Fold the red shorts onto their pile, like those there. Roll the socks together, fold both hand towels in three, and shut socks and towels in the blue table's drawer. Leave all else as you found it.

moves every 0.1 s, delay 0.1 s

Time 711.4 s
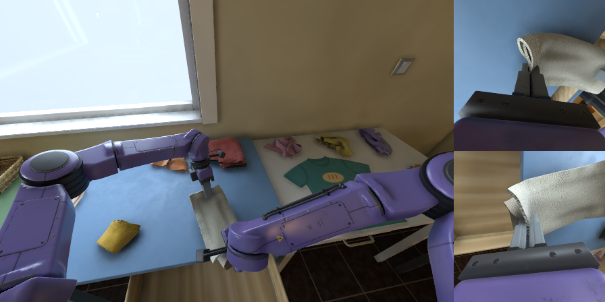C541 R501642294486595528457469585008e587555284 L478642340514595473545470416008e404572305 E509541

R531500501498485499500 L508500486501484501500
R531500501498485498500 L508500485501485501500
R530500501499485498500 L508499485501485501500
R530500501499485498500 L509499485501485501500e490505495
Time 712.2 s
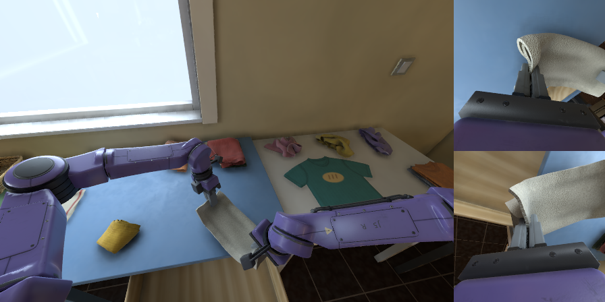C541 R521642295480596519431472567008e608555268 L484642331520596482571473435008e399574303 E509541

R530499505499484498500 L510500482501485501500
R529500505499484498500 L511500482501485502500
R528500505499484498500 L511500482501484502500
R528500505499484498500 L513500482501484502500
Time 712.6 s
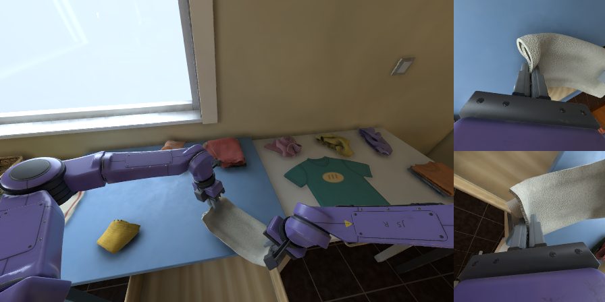C541 R530642297479597514420474554008e615556260 L487642325521597486581475448008e399574302 E509541

R527500506499483498500 L513499482501484501500
R527500506499483498500 L514499481500485501500
R526500506499484498500 L514499481500485501500
R526500506499484498500 L514500480500485502500
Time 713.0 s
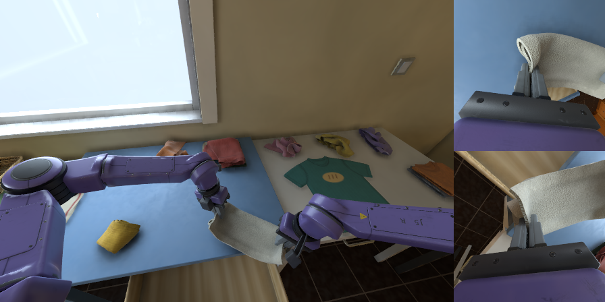C541 R539642299478597509411476539008e619558254 L491642319522597491589476462008e400575303 E509541

R525500507500484498500 L514500480500484502500
R523500507500485498500 L514500481500485502500
R520499507500486498500 L513500483500486501500
R516500505500488498500 L511500486500489501500
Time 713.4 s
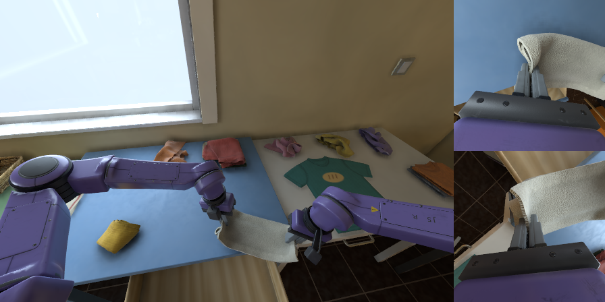C541 R546642301478597506405478524008e621559250 L496642313521598495595478477008e403574304 E509541

R512500504500491498500 L509500489500492501500
R508500502500494499500 L505500493500495501500
L503500497
hold
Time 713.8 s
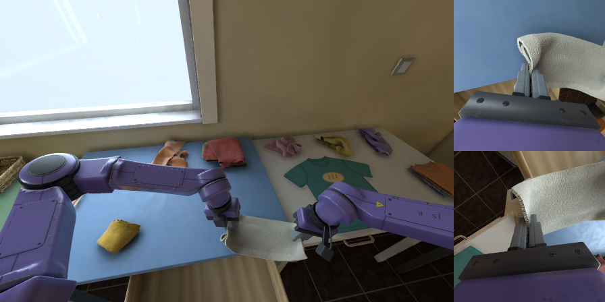C541 R550642302479598503403479514008e622559249 L499642310521598497597479486007e405574306 E509541

L500499500500499500500
hold
hold
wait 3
B496500503
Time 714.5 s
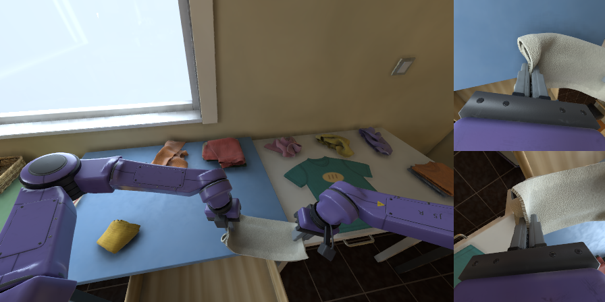C541 R550642302480598503403479514008e622559249 L499642310521598497597479486007e405574306 E509541

B486500513
B471499528
R498498497 L498499496 B456498543
R497497496 L497498495 B445497552
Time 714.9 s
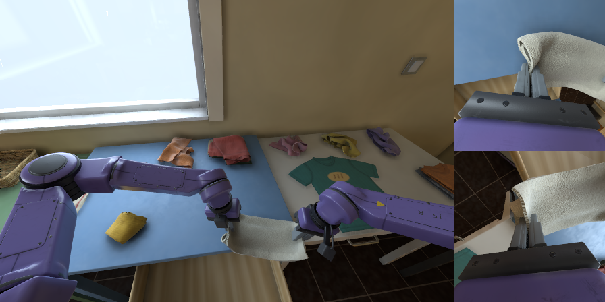C541 R550642301479598503403479514008e622559247 L498642309520598496597479486007e406574307 E509541

B439497556
B439497557
R501500501 B443497554
B451498547
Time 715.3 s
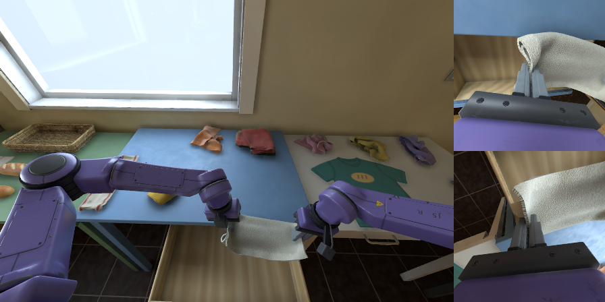C541 R550642302480598503403479514008e622559250 L499642310521598497597479486007e405574306 E509541

B463499535
R501501501 B478499520
hold
R503502503
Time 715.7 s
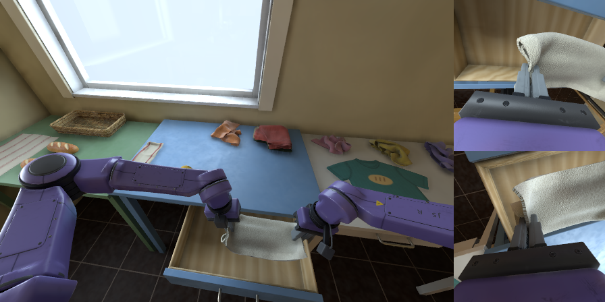C541 R550641303480598504403480514008e622559251 L499642310521598497597479486007e406575308 E509541

L502501503
hold
hold
hold
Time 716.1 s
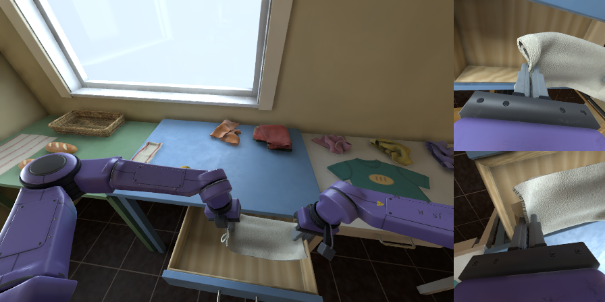C541 R550642302480598503403479514008e621559249 L499642309521598497597479486007e405574305 E509541

hold
hold
hold
hold
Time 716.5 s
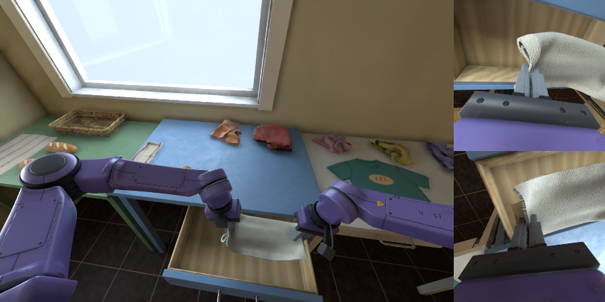C541 R550642302480598503403479514008e621559249 L499642309521598497597479486007e405574305 E509541

hold
R499502499 L499502499
R499506498 L499506498
R498510496 L498510496
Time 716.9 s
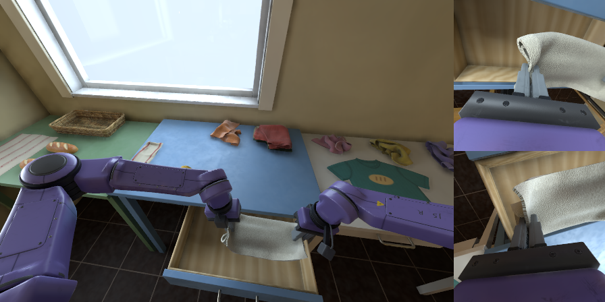C541 R550642302480598503403479514008e622559250 L499642309521598497597479486007e405575305 E509541

R498513494500500499500 L497513494500500501500
R497516493 L496516493
R497519493500500498500 L495519493500500502500
R497520494 L495521494
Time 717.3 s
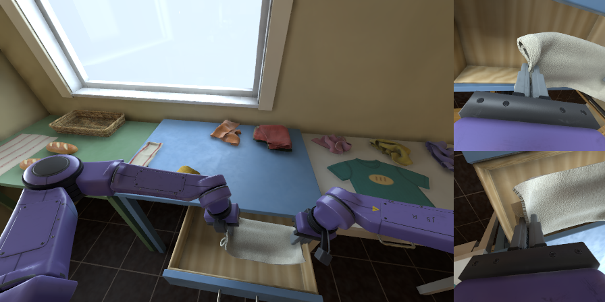C541 R550647300481598503403480514008e621560251 L498647307520598497597480486007e405576306 E509541

R497521494 L495521494501499502500
R497521494500499499500 L496521495
R498521495500499499500 L497521495
R498521496499499498500 L497521495500500502500
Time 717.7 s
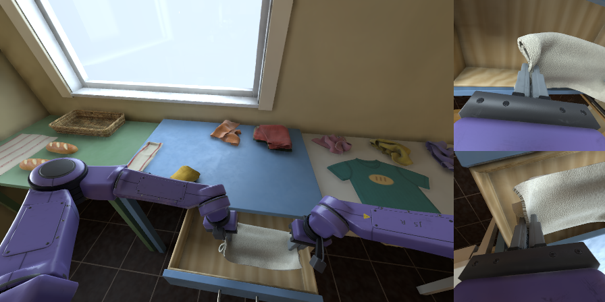C541 R549654298482598503403482514008e620561254 L496654306518598498597482486007e405579306 E509541

R498521497 L497521496
R498522497499500497500 L498522497500500503500
R499522497500500497500 L498522498500499503500
R499522498500500497500 L498522498501499503500
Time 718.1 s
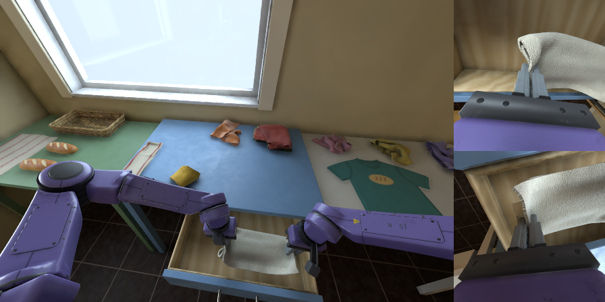C541 R548661297484599502402484514008e618563259 L496661305516599498598484486007e407582307 E509541

R499522498500500497500 L498522498501499503500
R499522498500500497500 L498522498501500503500
R499522498500500497500 L498522499500500503500
R500522499500500497500 L498522500500500503500
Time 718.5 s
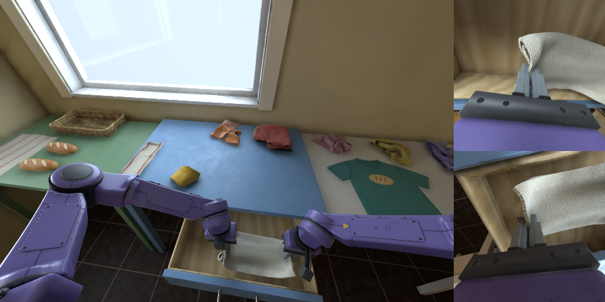C541 R548668297487599502402487514008e615565264 L495668304513599498598487486007e409584308 E509541

R500521500500500497500 L498522500500500503500
R501521502 L499521503501500503500
R501520505500500498500 L499521504
R502520507500500498500 L499520507501499502500
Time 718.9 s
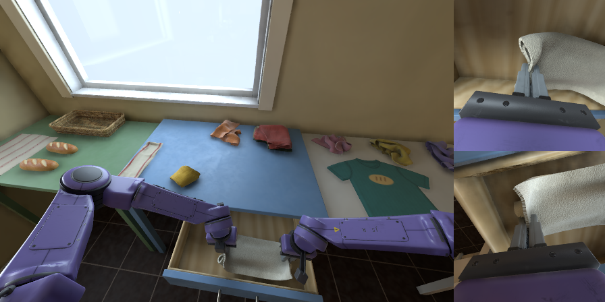C541 R548675297490599502402490514008e613568268 L495675305510599498598490486007e412587308 E509541

R502520509 L500520509500499502500
R502519509500500498500 L500519509500500502500
R502517509499500498500 L500517509500500502500
R501513507500500498500 L500513508501500502500
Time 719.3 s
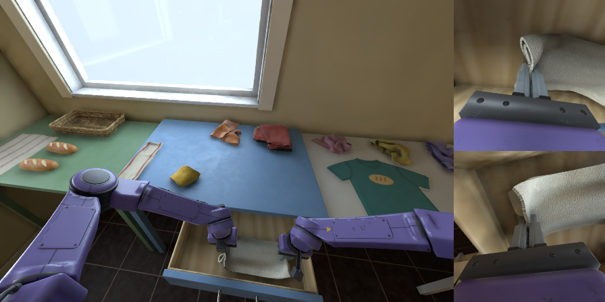C541 R548680300491600501401491514008e611571271 L495680307509600498599491486007e414590309 E509541

R501510505 L500510506
R501506504
R501503502500500499500 L500503502
L500501501500500501500
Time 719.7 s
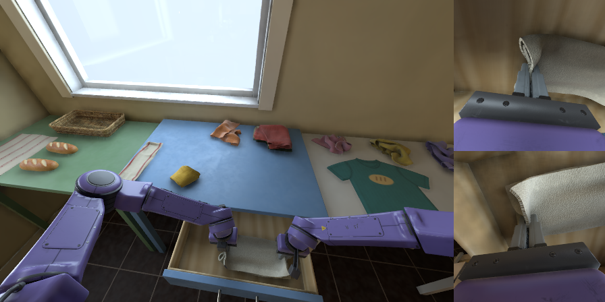C541 R548684302492600501401492514008e608573273 L495684309508600499599492486007e416592309 E509541

R500500500
hold
hold
R501502500 L499502500
R502505500500500500507 L498505500500500500508
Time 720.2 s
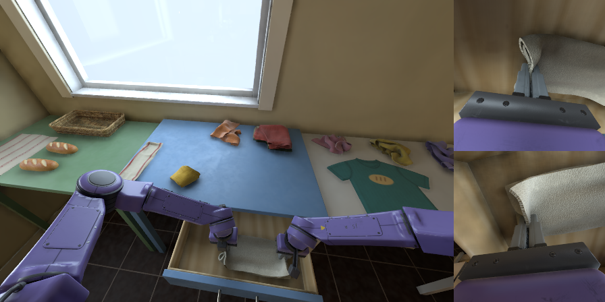C541 R548684302493600501401493514008e608573274 L495684309507600499599493486007e416592309 E509541

R503505499 L496505500
R504503499500500499512 L495503501500500501516
R505501499 L493501501
R507500499500500498503 L490500501501500502510
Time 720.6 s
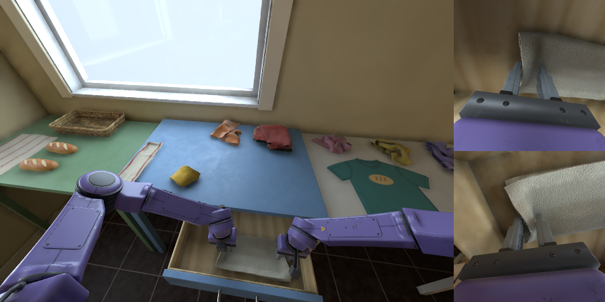C541 R549685301493600501401493514027e608573274 L494685309507600499599493486032e416592309 E509541

R507499499499500497500 L489499501501500503500
R506498499499500497500 L488498501501500503500
R505496499499500497500 L487496502500500503500
R505494499500500497500 L486494502500500503500
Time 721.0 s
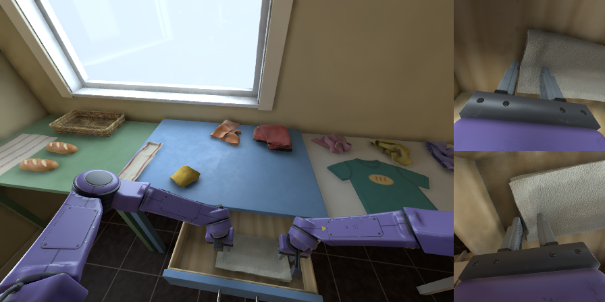C541 R552685301496600500401496514030e608572274 L490685310504600500599496486042e414591308 E509541

R505490499500500497500 L485490502500500503500
R505484499500500497503 L485484502500500503503
R504476500e506486491 L486476502
R503468499500500498503e509482487 L489468502500500502500
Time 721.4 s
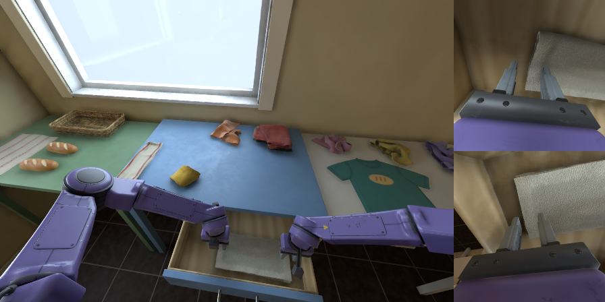C541 R553681301499600500401499514033e608570273 L486681310501600500599499486045e412588308 E509541

R502459500500500499500 L492459501
R501454499 L495454500
R500460500 L495460501500502500500
R500471500499501500500 L495470502500505500500
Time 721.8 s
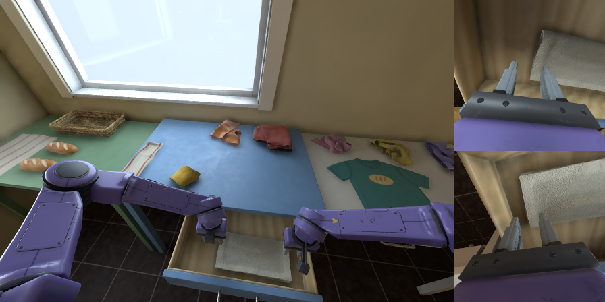C541 R554667301500600501401500514036e612562267 L483667311500600500599500486045e406579306 E509541

R501477502499503500500 L492477504500510500500
R501478503499504500504 L491478506500513500503
R501474504500505500500 L488474506500516500500
R501471503500505500500 L486471506500518500500
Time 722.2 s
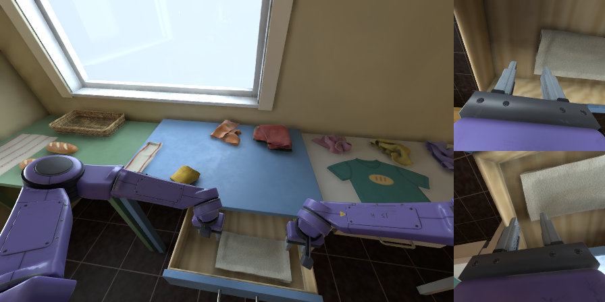C541 R554661301500600500401500517040e613559265 L481661312500600500597500476048e404575305 E509541

R501469503500506500500 L485469507500520500500
R501468504500506500503 L485469507500520500500
R501470504500505500500 L486470508500519501500
R501472504500505500500 L487472507500517501503
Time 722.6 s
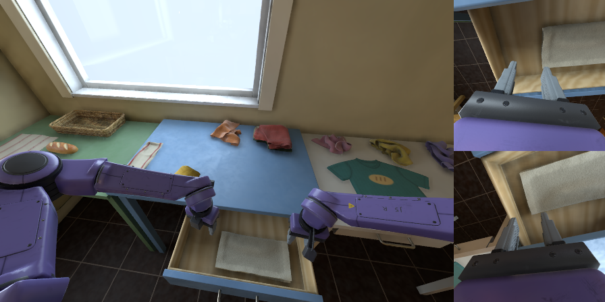C541 R554650303500600500403500524043e614554260 L476650314501600500589500454048e397568300 E509541

R501478503 L490477505500514501500
R501483502500503500500 L492483504499511500500
R500490501 L495490502
hold
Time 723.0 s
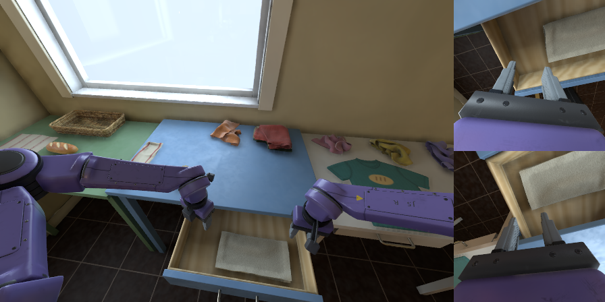C541 R555643304500600500404500527043e615552258 L473643316500600500581500442051e395565298 E509541

R500498500 L499498501500501500500
hold
hold
hold
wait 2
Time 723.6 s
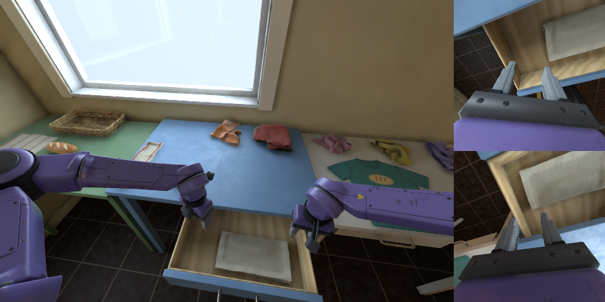C541 R555643304500600500404500527043e615552257 L473643316500600500581500441051e394564298 E509541

B504500500
B514500500
B530500501
R501502503499500500500 B545501506
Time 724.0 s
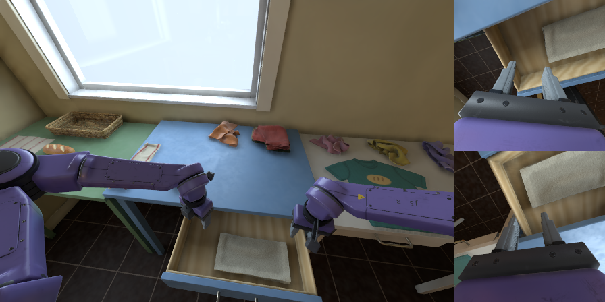C541 R555643304500600501404500527043e615552258 L473643317500600501581500441051e394565298 E509541

B555501510
B561501509
B561502506
B556502507
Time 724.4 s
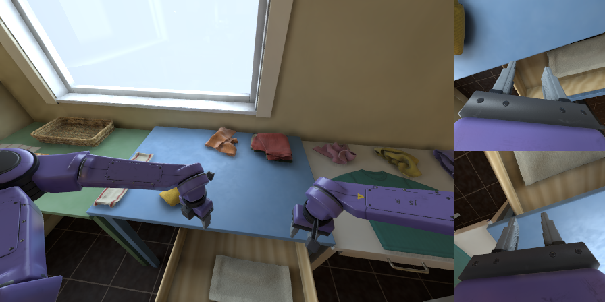C541 R555643303500600500404500527043e614552253 L473643316500600500581500441051e394564294 E509541

B546502504
B534502502
B518502501
R499498497
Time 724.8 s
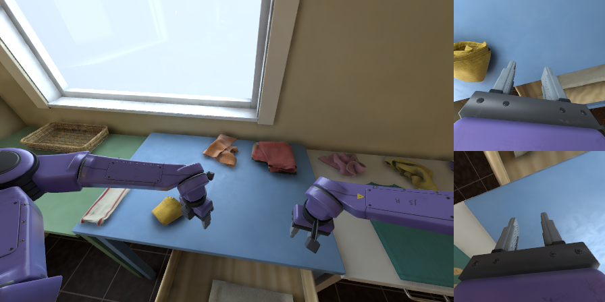C541 R554643303500600499404500527043e614552255 L473643316500600499581500441051e394564295 E509541

hold
hold
hold
hold
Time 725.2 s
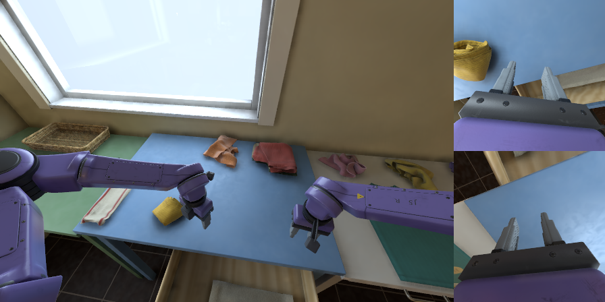C541 R554643304500600500404500527043e615552258 L473643316500600500581500441051e394564298 E509541

hold
hold
hold
hold
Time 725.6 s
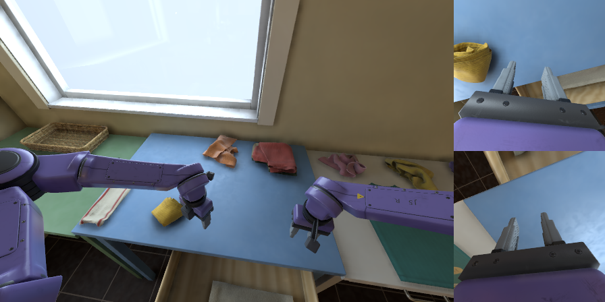C541 R554643304500600500404500527043e615552258 L473643316500600500581500441051e394564298 E509541

hold
L503497507502502500500 B500500500
L506494513504504501497
L510490524508508501500
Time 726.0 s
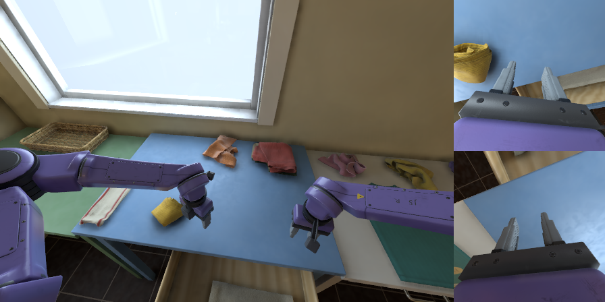C541 R554643304500600500404500527043e615552257 L473642318500600501580501440049e395564298 E509541

L513487533511511501496
L516486542514513501500
L518486546516515502500
L518487549517516502500
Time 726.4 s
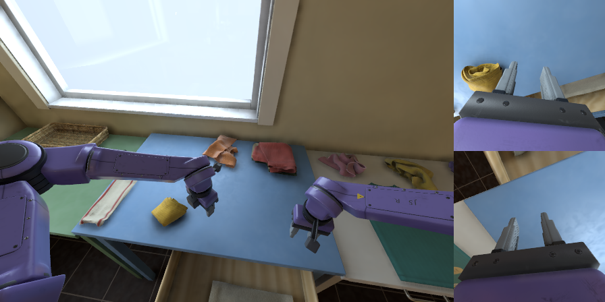C541 R554643304500600500404500527043e615552257 L478638329499599515571511431045e400560300 E509541

L517489550517516502496
L515491551517516502500
L513493552517516502500
L510495552517516504500
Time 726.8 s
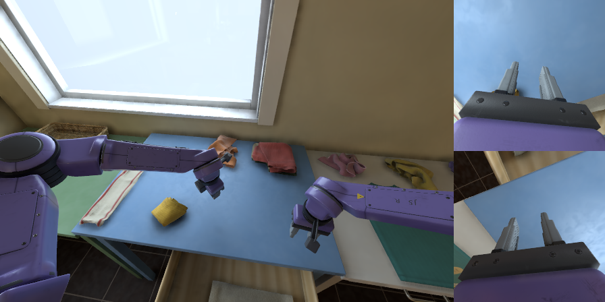C541 R554643304500600500404500527043e614552258 L483635345501595532558526422041e406558303 E509541

L507498552517514506497
L505501551517512509500
L503504551516510512500
L502507551516509514500
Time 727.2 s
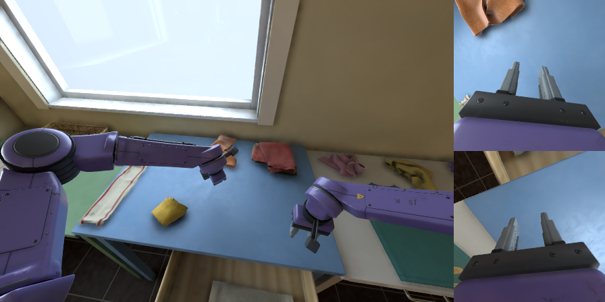C541 R554643304500600500404500527043e615552258 L485635362499587548543544421038e413558305 E509541

L502510551516509515497
L501513551516508515500
L500516550516508514500
L499518548515508513500
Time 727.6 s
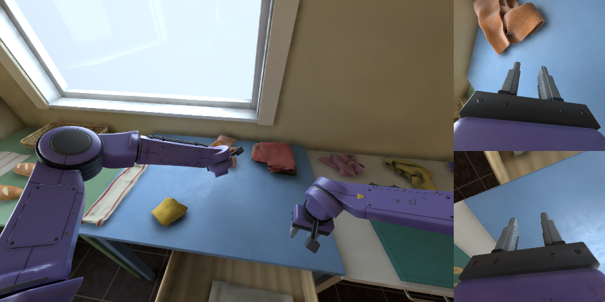C541 R554643304500600500404500527043e615552257 L485639378491577563527563427035e423560309 E509541

L499519543514507512500
L499517536512506511500
L499514527510505508500
L499509516506503505500
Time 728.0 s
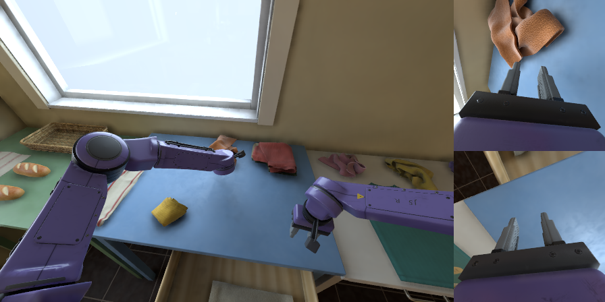C541 R554643304500600500404500527043e615552257 L485643390487568573515574434035e430564311 E509541

hold
hold
hold
hold
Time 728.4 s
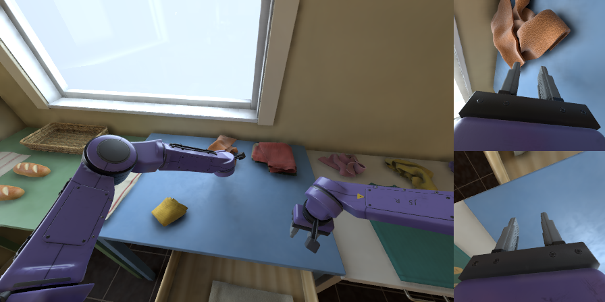C541 R554643304500600500404500527043e615552257 L485645393486564575512577437035e433567311 E509541

hold
hold
L499500500
hold
L499500500
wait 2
L499502502500500500497
L499504503
L498507506
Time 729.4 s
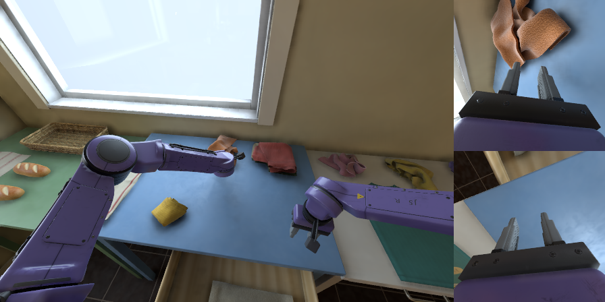C541 R554643304500600500404500527043e615552258 L485645393486564575512577437032e432567312 E509541

L498508508
L497509510
L497509512
L497508513
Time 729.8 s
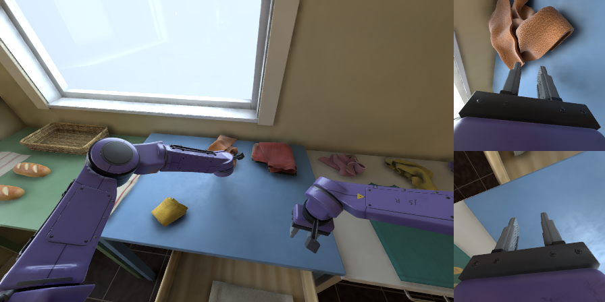C541 R554643304500600500404500527043e615552257 L484648395486564575512576437032e433570312 E509541

L497505514
L497504514
L497502515500500500497
L497501516
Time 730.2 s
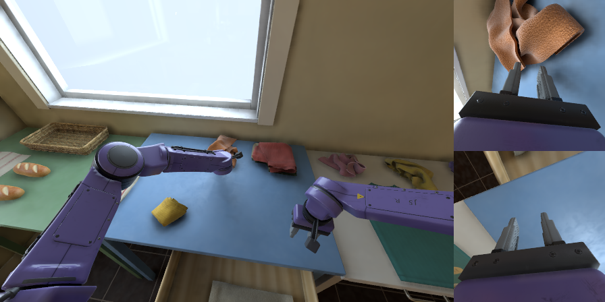C541 R554643304500600500404500527043e615552257 L483650400486564575512576437032e435573312 E509541

L497501516
L497500516
L497500515
L498500512
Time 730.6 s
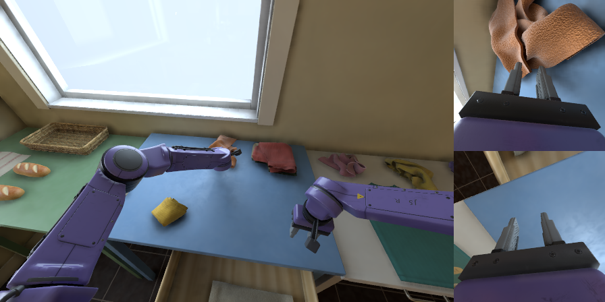C541 R554643304500600500404500527043e615552257 L482650405486565575512576436029e436576313 E509541

L498500510
hold
hold
hold
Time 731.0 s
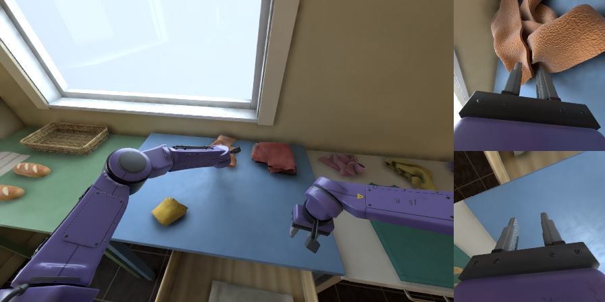C541 R554643304500600500404500527043e615552257 L482650408486565575512576436029e437577313 E509541

L500500500501500500491
hold
hold
hold
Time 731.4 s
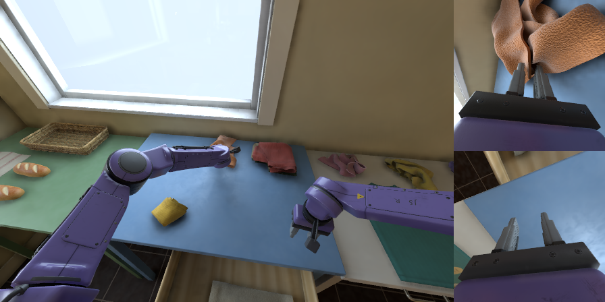C541 R554643304500600500404500527043e615552257 L482650408486564576512577437020e437577313 E509541

hold
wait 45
L500500500500500500490
hold
hold
